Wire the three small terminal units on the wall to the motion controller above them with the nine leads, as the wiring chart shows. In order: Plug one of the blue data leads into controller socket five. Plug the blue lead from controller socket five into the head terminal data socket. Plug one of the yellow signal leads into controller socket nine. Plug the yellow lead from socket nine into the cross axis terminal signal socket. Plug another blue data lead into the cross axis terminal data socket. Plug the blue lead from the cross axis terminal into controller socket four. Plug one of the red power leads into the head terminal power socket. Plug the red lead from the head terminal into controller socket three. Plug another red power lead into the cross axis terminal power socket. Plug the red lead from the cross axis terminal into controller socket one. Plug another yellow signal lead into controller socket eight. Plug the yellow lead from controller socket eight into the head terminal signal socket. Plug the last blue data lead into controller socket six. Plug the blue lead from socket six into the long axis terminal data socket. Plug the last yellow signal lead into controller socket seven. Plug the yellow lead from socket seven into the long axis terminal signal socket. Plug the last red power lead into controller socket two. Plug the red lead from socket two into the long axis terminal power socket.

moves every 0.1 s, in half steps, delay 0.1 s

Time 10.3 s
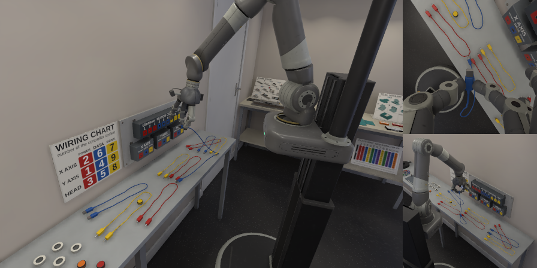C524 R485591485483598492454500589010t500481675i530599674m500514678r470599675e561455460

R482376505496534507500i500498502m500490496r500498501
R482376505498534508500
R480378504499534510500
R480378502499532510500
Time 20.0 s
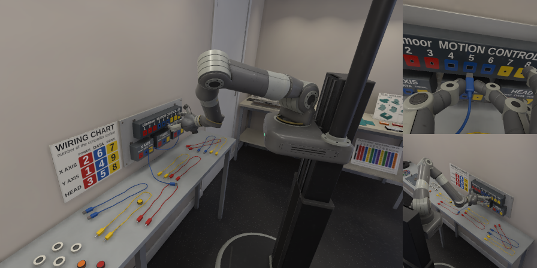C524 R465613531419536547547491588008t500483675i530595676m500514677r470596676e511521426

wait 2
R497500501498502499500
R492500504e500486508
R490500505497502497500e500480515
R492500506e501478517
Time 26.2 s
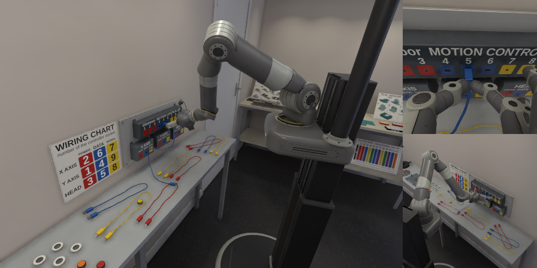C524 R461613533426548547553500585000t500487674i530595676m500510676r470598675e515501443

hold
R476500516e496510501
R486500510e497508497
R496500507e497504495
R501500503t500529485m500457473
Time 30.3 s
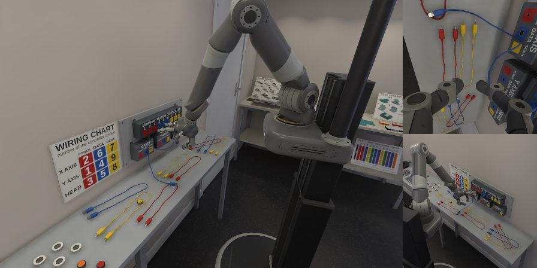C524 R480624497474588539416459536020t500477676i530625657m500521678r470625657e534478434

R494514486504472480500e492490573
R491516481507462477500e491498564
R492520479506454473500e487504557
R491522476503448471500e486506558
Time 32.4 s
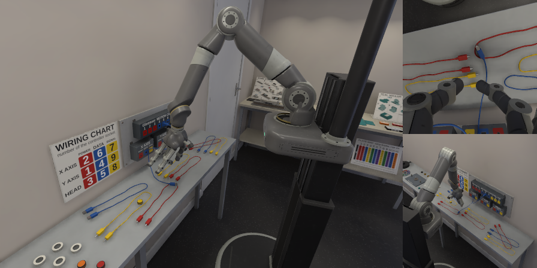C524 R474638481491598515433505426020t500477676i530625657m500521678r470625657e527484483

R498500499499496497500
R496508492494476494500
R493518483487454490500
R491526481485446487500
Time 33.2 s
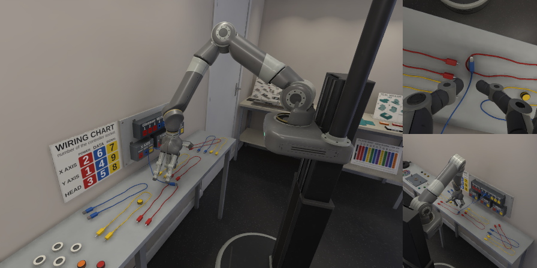C524 R472647476499600501473501404020t500477676i530625657m500521678r470625657e524497499

R500534500
R502516501
hold
hold
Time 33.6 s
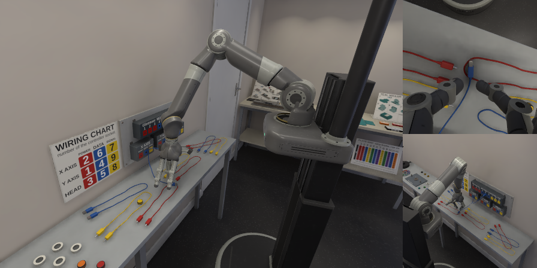C524 R471655475500600500479500402020t500477676i530625657m500521678r470625657e520504500

hold
hold
hold
R499498497
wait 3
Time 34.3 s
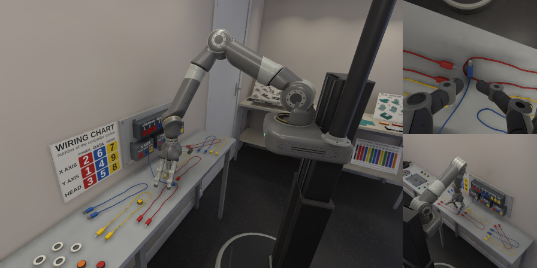C524 R471655475500600500479500402020t500477676i530625657m500521678r470625657e520504500

R501518498
R501536496500498500500
R501544496500496500500
R501544498
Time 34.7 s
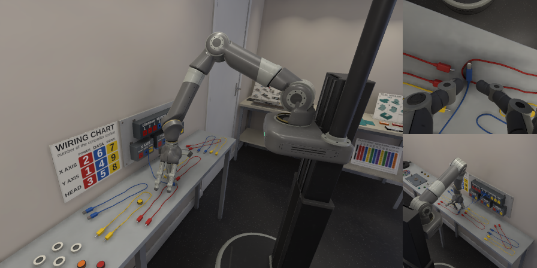C524 R471659474500600500480500402020t500477676i530625657m500521678r470625657e519507499

R503538499
R501526498
R500518500
R500514500t500505499m500496500
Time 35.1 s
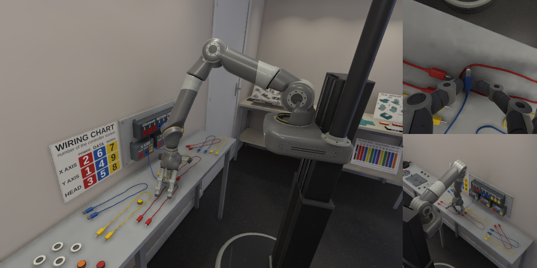C524 R471668474500600500481500402020t500477676i530625657m500521678r470625657e515513498

R500508500t500506499
R501508498t500505500m500495500
R501508496498498499500t500504500m500495500
Rt500504500
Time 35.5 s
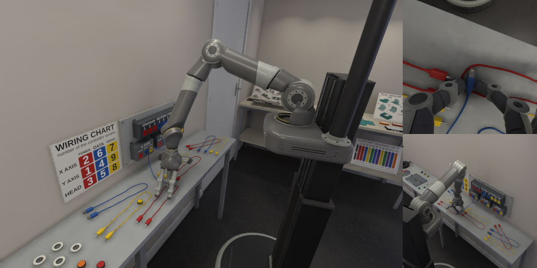C524 R471668475500600501481501402013t500481675i530625657m500517678r470625657e515514497

Rt500504500m500501500
Rt500503499i500499501m500496498
Rt500506498i500494505m500491497r500497503
Rt500508497i500493506m500487495r500492507
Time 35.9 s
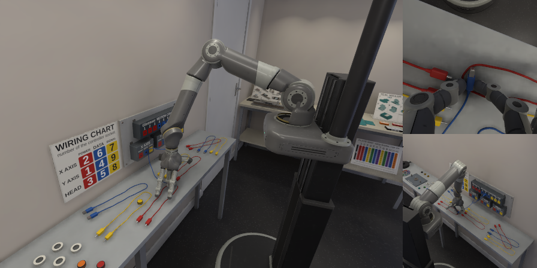C524 R471668475500600501481501402011t500482676i530625657m500516678r470625657e515514497

Ri500493506r500491508
R500504494i500492506r500491507
R500496494i500492506r500491507
R501482496i500492506r500492505
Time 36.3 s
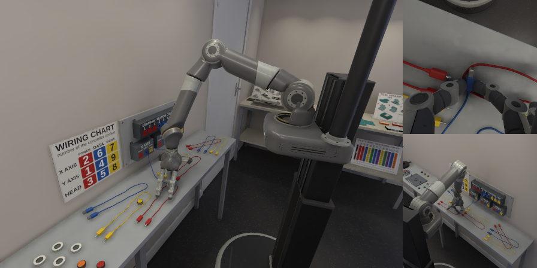C524 R471668474500600500482500402009t500482675i530615665m500514677r470615665e515514497

R502458501i500492505r500493505e518470516
R503440503500504500500i500492505
R508432509501518498500i500493504r500495503
R515432513502532494500i500493504r500498501
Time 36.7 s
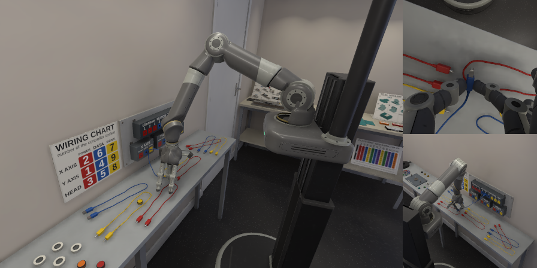C524 R472658474500600500478500402008t500483675i530606671m500514677r470608671e518507499

R523442522502544492500
R527452527502552492500i500495503r500498501
R529458528501556490500
R527458527499558489500
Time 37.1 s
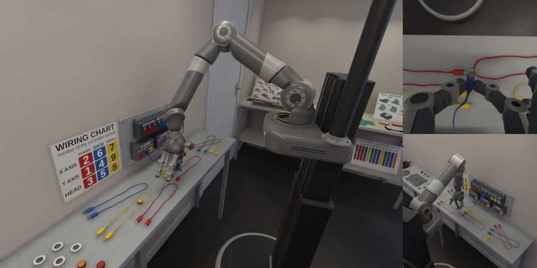C524 R477647479504600501450503413008t500483675i530600674m500514677r470605672e525496499

R527458527499558489500i500499500r500497501
R528458530499556489500
R530456532497556489500r500497501e537474524
R531454535497558491500i500498501r500496502e542472526
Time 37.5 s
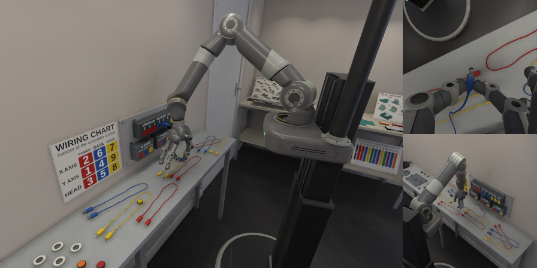C524 R483637485511599497418508443008t500483675i530598675m500514677r470601674e531489502

R539450542495558490500i500497501r500495502
R547442550493558489500
R554434563491558489500
R562428572489556488500
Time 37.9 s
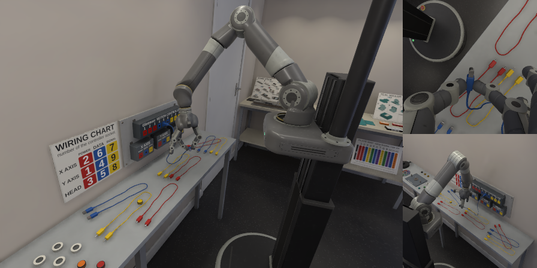C524 R493624495515598486401513491008t500483675i530595676m500514677r470596676e543480507

R564424578487554490500
R562424582487552490500
R553430586486556491500
R540438586487558494500
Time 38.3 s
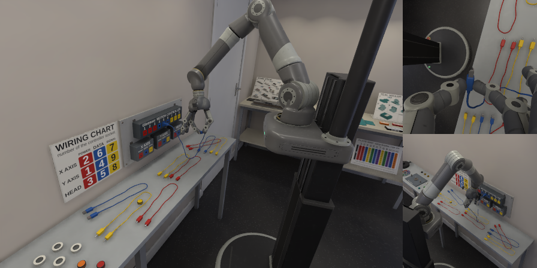C524 R507607512512595471407521531008t500483675i530595676m500514677r470595676e562471511

R525450581489560496500
R512460575489560496500e540498519
R501470570490558499500e531504520
R492478565492558500500e522504515
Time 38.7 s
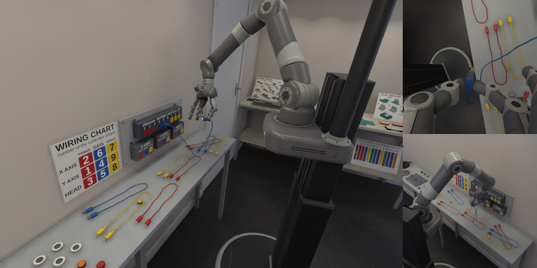C524 R512596529497592460431527567008t500483675i530595676m500514677r470595676e574468514

R487482561494558500500
R484484558495558503500
R482486557495558503500
R483486553497554503500
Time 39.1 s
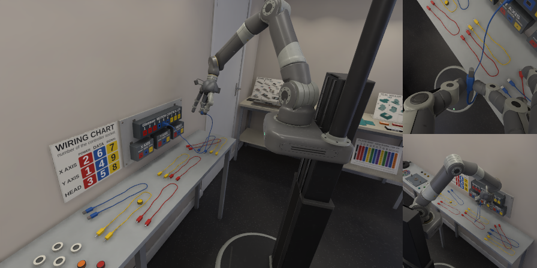C524 R508592543479590461467531589008t500483675i530595676m500514677r470595676e578468516

R490492532499534502500
hold
R500500500
R500500500499500502500
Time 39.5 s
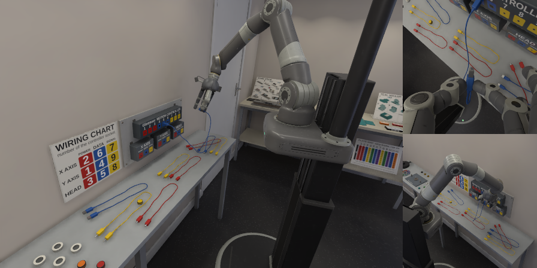C524 R506590549470589465486532594008t500483675i530595676m500514677r470595676e580468516

hold
hold
hold
hold
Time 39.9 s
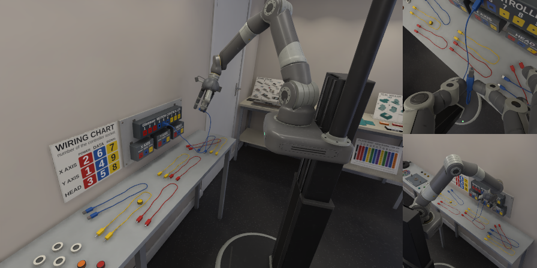C524 R506590549469589465486532594008t500483675i530595676m500514677r470595676e580468516

hold
R501498504500504500500
R493494523499524502500
R486488544497548503500
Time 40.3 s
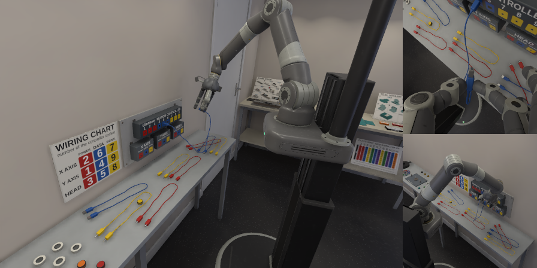C524 R506590550468589466490532594008t500483675i530595676m500514677r470595676e580468516

R483484555496558505500
R480484557496558505500
R476484556498558506500
R468488555500556506500
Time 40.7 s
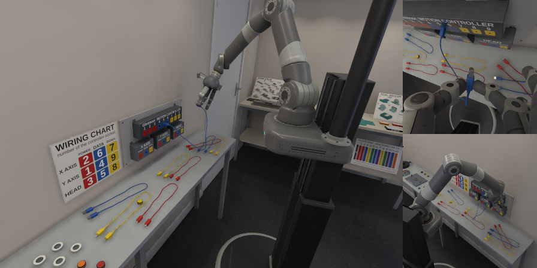C524 R502587563454587480529535589008t500483675i530595676m500514677r470595676e581466514

R455496557501548504500
R440504557501538504500
R435510549501524503500e468526523
R437512541501512503500
